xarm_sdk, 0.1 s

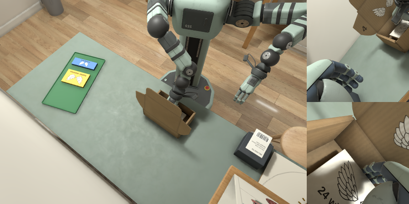R 551 -30 868, 3 -1 -100, 92 -39 4, 81, tips 14 -17 99, 18 96 100, 3 95 102, -10 95 100. L 451 262 1015, 13 -8 -99, -90 41 -16, 44, tips 13 -11 105, 18 -68 105, 3 -68 105, -10 -68 102. Base. Camera 1027 35 1878, -46 -15 -88, -25 97 -3
right.set_servo_cartesian([551.5, -30.2, 868.3, 177.9, 0.0, 66.9])
right.set_gripper_position(850)
right.move_thumb(14.5, -17.4, 99.3)
right.move_index(17.6, 95.9, 100.1)
right.move_middle(3.1, 94.9, 102.1)
right.move_ring(-10.4, 94.9, 99.5)
left.set_servo_cartesian([451.3, 261.6, 1015.5, -171.1, -0.9, -114.7])
left.set_gripper_position(464)
left.move_thumb(12.7, -11.2, 104.7)
left.move_index(17.9, -67.9, 105.5)
left.move_middle(3.4, -67.6, 105.2)
left.move_ring(-10.5, -68.0, 102.2)
base.move(0.0, 0.0, 0.0)

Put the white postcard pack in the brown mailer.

right.set_servo_cartesian([551.1, -30.6, 859.6, 177.8, 0.0, 66.9])
right.move_thumb(11.4, -12.4, 101.3)
right.move_index(17.1, 89.1, 102.5)
right.move_middle(3.2, 90.6, 103.0)
right.move_ring(-10.1, 92.6, 100.3)
left.set_servo_cartesian([451.2, 261.6, 1015.5, -171.1, -0.9, -114.7])
left.set_gripper_position(467)
left.move_thumb(13.0, -11.3, 104.4)
left.move_index(17.5, -68.0, 105.3)
left.move_middle(3.4, -67.8, 105.2)
left.move_ring(-10.4, -67.6, 102.2)
base.move(0.0, 0.1, 0.0)
